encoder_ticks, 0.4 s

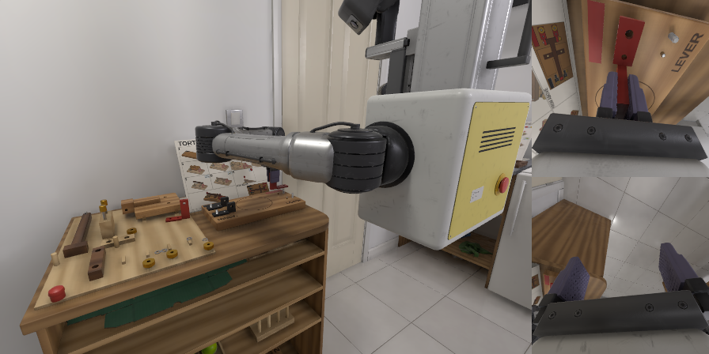R joints 118 75 -94 119 -72 107 -78, 388 -385 268, 0 0 -100, -82 -57 0, 94. L joints 92 27 -93 94 91 -88 156, 544 88 106, 0 1 -100, -100 1 0, 12. Torso joints 272. Base. Camera -252 589 367, 83 -49 -26, -51 -86 -2
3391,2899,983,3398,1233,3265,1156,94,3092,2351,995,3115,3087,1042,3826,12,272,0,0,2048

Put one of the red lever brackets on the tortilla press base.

3391,2899,982,3398,1233,3264,1156,94,3083,2351,993,3112,3079,1049,3823,0,272,0,0,2048
